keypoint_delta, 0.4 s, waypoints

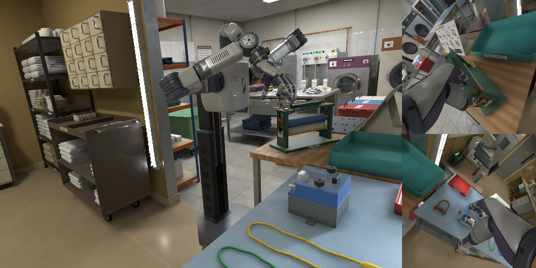R 271 120 886, 0 100 0, 74 0 -67, 96, tips 15 -12 123, 21 106 124, 4 106 125, -13 107 122, -28 104 102. L 409 196 1201, 1 100 0, -99 1 -16, 22, tips 15 -21 124, 15 -72 125, 7 -43 74, -10 -40 66, -22 -39 59. Base. Camera 444, -2 26 97, 100 8 0

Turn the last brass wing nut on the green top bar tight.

R500500500t500500500 L501510499508499501491499500t500494501i500507501m500500501r500500501l500500499 B500500500
